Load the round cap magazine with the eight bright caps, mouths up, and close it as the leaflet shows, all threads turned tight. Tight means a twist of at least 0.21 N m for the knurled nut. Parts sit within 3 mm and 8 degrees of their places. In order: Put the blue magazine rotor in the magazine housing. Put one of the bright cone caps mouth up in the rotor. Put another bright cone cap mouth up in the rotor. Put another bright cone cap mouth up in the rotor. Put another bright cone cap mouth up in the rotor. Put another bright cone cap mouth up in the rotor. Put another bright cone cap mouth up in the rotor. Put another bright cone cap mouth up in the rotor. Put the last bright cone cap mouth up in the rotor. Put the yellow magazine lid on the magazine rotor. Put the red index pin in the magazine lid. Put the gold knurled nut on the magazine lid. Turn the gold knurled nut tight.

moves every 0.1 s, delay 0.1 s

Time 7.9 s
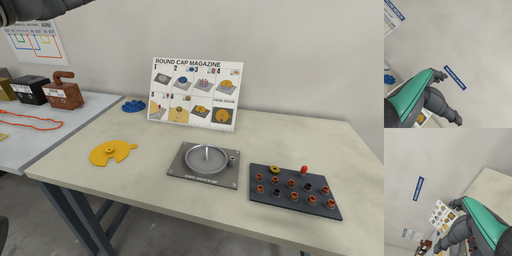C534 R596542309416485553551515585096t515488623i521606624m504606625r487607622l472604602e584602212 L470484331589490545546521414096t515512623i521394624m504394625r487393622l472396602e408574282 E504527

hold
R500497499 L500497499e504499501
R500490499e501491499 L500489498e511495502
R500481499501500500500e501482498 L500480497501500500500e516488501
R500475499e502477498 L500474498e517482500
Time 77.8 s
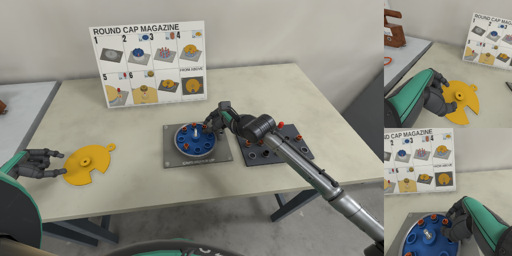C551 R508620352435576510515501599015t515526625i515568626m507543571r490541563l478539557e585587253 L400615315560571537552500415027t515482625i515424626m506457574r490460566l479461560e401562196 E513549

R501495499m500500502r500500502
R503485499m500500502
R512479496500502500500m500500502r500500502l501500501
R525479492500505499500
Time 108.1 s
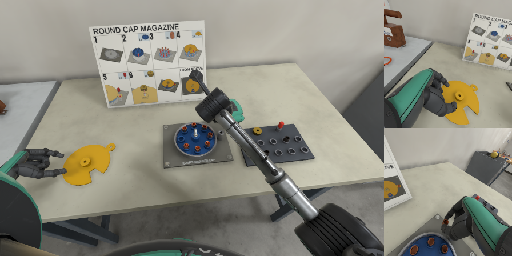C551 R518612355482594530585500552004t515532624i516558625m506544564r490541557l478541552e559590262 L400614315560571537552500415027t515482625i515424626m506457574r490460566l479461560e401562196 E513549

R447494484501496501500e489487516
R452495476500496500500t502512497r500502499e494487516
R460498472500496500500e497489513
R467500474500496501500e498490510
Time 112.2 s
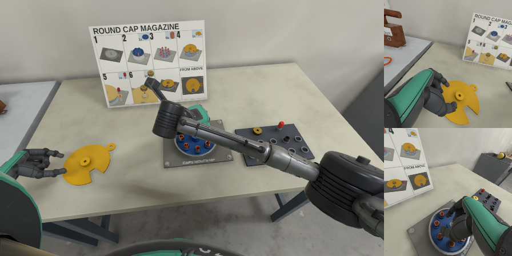C551 R496608345477592533582500558014t515526624i515567626m506543575r490540565l478539560e563572279 L400614315560571537552500415027t515482625i515424626m506457574r490460566l479461560e401562196 E513549

R551498521505502504500r500500501e538502486
R553498516506503504500
R554499511506503504500
R555498506506503503500
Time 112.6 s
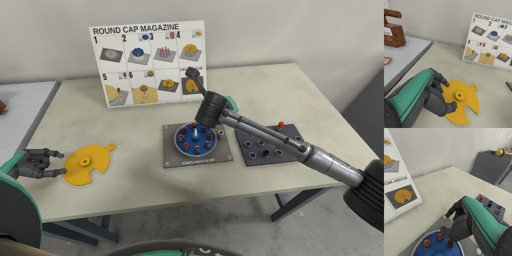C551 R517607355473587541584501554015t515526624i515567626m506544574r490540566l478539560e579572273 L400615315560571537552500415027t515482625i515424626m506457574r490460566l479461560e401562196 E513549

R556498502506503503500e540495474
R556498496506503503500e540493470
R555498492506503504500e539492466
R554499487506503503500e537491463
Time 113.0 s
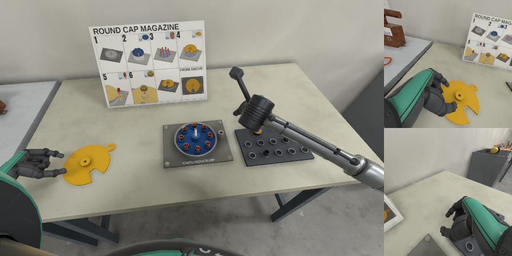C551 R541606356471582549586500551015t515526624i515567626m506544574r490540566l478539560e596571262 L400615315560571537552500415027t515482625i515424626m506457574r490460566l479461560e401562196 E513549

R553498484506503503500e535488460
R551499479506502503500e532485457
R549499476506502503500e529482456
R544502477505503503500e523482460
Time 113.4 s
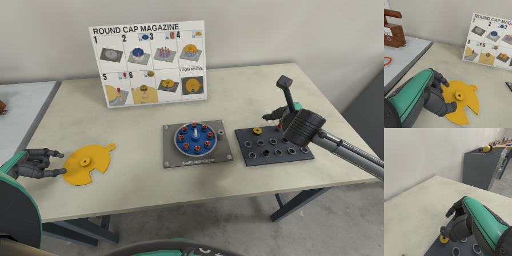C551 R563605350469576557588500547015t515526624i515567626m506544574r490540566l478539560e611565245 L400614315560571537552500415027t515482625i515424626m506457574r490460566l479461560e401562196 E513549

R537506483505502502500e516485468
R520513496503501501500
R505517507
R498512508
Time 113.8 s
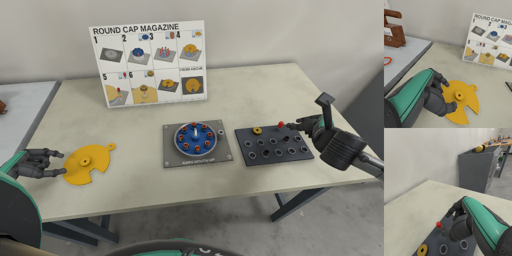C551 R578607343468571563589500545015t515526624i515567626m506544574r490540566l478539560e618560232 L400614315560571537552500415027t515482625i515424626m506457574r490460566l479461560e401562196 E513549

hold
hold
R500499500
L501501500
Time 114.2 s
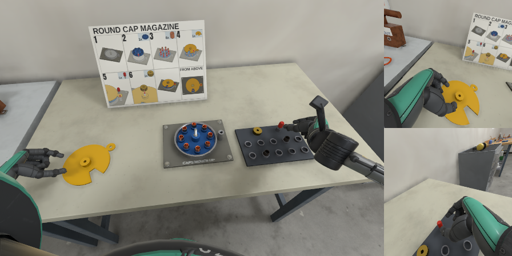C551 R578611345468571563589500545015t515526624i515567626m506544574r490540566l478539560e617562233 L400614315560571537552500415027t515482625i515424626m506457574r490460566l479461560e401562195 E513549

L505507505e504511504
L510515510e510523508
L515520513e516531511
L518522514e515529512
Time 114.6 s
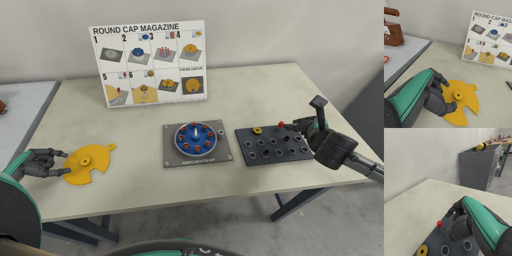C551 R578610345468571563589500545015t515526624i515567626m506544574r490540566l478539560e617562234 L402618317560571537552500415027t515482625i515424626m506457574r490460566l479461560e403567197 E513549

L516519511e509519510
L512513508e505511507
L506506504
hold
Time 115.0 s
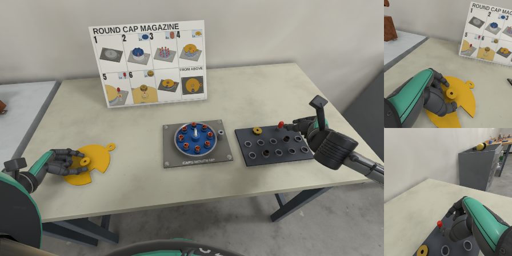C551 R578610345468571563589500545015t515526624i515567626m506544574r490540566l478539560e616562234 L408625322560570537552500415027t515482625i515424626m506457574r490460566l479461560e407576201 E513549

hold
L500501500i500500499
Lt500497500i500504500
Lt500495500i500506500
Lt499495500i499505500
Lt499495500i499506500
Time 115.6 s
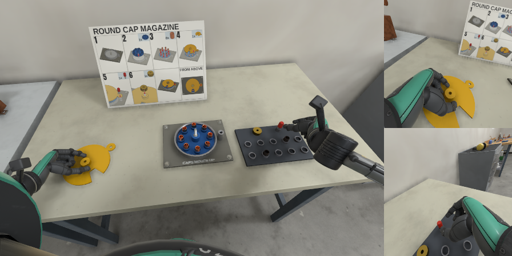C551 R578611345468571563589500545015t515526624i515567626m506544574r490540566l478539560e616562234 L409626322560571537552500415024t516480625i516426626m506457574r490460566l479461560e408576202 E513549

Lt499495500i499506500
Lt500495500i500507500
Lt500495500i500508500
Lt500498499i500504499
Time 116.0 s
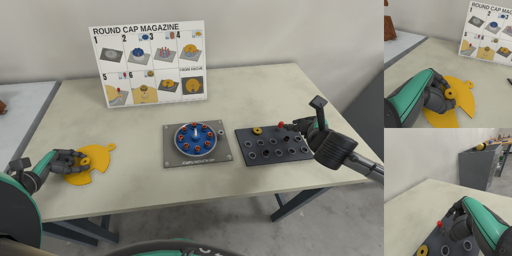C551 R578611345468571563589500545015t515526624i515567626m506544574r490540566l478539560e616562234 L409626322560571537552501415016t515475625i515432626m506457574r490460566l479461560e408576202 E513549

Lt500491498i501511497m500500499r500500499l500500499
Lt501484495i502517494m500500497r500500497l500500497
L500499500t501478494i503521493l501500497
L503491500m500500497r500500497
L508482502500501500500t501482495i502517495m500500497r500500497l501499498
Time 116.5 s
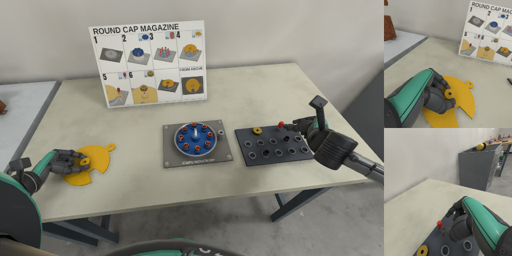C551 R578611345468571563589500545015t515526624i515567626m506544574r490540566l478539560e616562234 L409626322560571537552500415013t515473624i515435625m506456572r490460563l479461557e408576202 E513549

L521479505500504500500t501488497i501511497m500500497l501499498
L533481509500508500500t502489497i502510497m500500497r500500497l500500498
L544483512500511500500t502487497i502513497m500500497l500500498
L550485513500512500500t502485496i502515496m500500497r500499497l500500498
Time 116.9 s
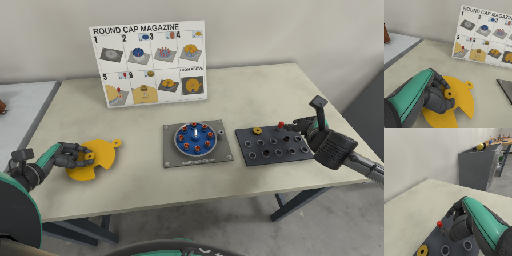C551 R578611345468571563589500545015t515526624i515567626m506544574r490540566l478539560e617562234 L417619324562571533547500412013t515473624i515434626m506456568r490460560l479460555e407576202 E513549

L552487513500512499500t502483495i503517495m500500497l500499498
L552487514500512499500t502482495i503519494m500500497r500499498l500499498
L553487514500512500500t502480494i503521493m500499498r500499498
L553486514500513500500l500499499
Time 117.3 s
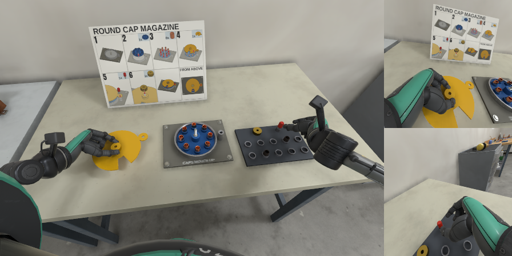C551 R578611345468571563589500545015t515526624i515567626m506544574r490540566l478539560e617562234 L439613329568570522531500405013t515473624i516434626m506456564r490459558l478459552e405581211 E513549

L553487514500513500500m500499499r500499499
L553487513500513500500r499498499
L553487513500512500500
L553487514500512500500
